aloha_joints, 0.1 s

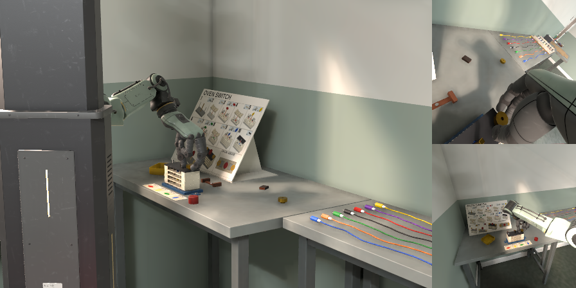R joints 21 2 99 -38 -105 91, 405 -259 93, 1 0 -100, -51 -86 0, 23, tips 20 35 149, 31 78 150, 8 77 150, -13 50 72. Torso joints 783. Base. Camera -1643 -488 545, 98 7 -19, 7 -100 0
[0.368, 0.041, 1.728, -0.660, -1.825, 1.590, 0.20, 0.020, 0.035, 0.149, 0.031, 0.078, 0.150, 0.008, 0.077, 0.150, -0.013, 0.050, 0.072, 0.783, 0.000, 0.000, 0.000]

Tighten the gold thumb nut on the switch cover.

[0.368, 0.042, 1.728, -0.661, -1.825, 1.589, 0.23, 0.020, 0.033, 0.149, 0.031, 0.080, 0.150, 0.008, 0.079, 0.150, -0.013, 0.049, 0.072, 0.783, 0.000, 0.000, 0.000]
